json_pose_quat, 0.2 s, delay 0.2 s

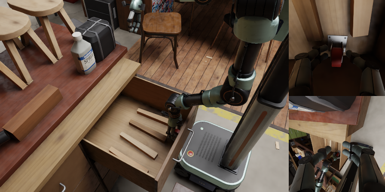R 622 15 448, -5 55 -83, 8 -83 -55, 28, tips 0 -23 145, 12 22 147, -12 22 146. L 239 244 47, -13 3 -99, -16 -99 -1, 45, tips 0 32 145, 12 -31 147, -12 -30 146. Camera 54 847 1096, 34 -55 -77, -87 -49 -4
{"right": {"position": [0.622, 0.015, 0.448], "rotation": [0.287, -0.957, -0.048, 0.014], "gripper": 0.028, "thumb": [0.000, -0.023, 0.145], "index": [0.012, 0.022, 0.147], "middle": [-0.012, 0.022, 0.146]}, "left": {"position": [0.239, 0.244, 0.047], "rotation": [0.012, -0.995, 0.079, 0.068], "gripper": 0.045, "thumb": [0.000, 0.032, 0.145], "index": [0.012, -0.031, 0.147], "middle": [-0.012, -0.030, 0.146]}}

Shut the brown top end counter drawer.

{"right": {"position": [0.622, 0.014, 0.448], "thumb": [0.000, -0.022, 0.145], "index": [0.012, 0.023, 0.146]}, "left": {"position": [0.241, 0.245, 0.102], "rotation": [0.017, -0.996, 0.076, 0.047], "middle": [-0.012, -0.031, 0.146]}}
